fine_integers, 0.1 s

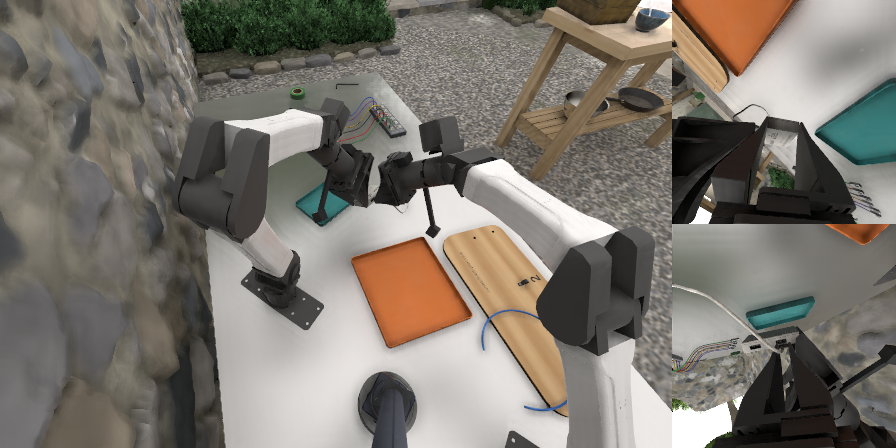R 350 218 109, -6 80 -60, -99 1 12, 13. L 323 262 92, 42 -43 -80, 5 89 -45, 39. Camera -99 42 637, 50 34 -80, 56 -83 0
34961,21772,10907,-16368,17566,9348,1282,32315,26192,9181,-715,26279,-6462,3920

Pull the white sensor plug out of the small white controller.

35022,21876,10763,-16368,17566,9348,282,32315,26194,9180,-715,26279,-6462,2920
